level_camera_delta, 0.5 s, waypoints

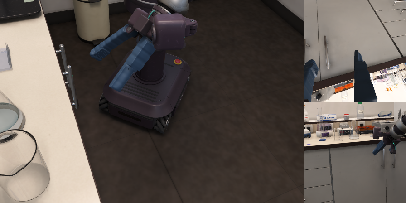R -55 499 476, -54 66 -52, 58 -15 -80, 116. Camera 1337, 5 76 65, 100 -7 0

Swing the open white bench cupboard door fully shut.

done
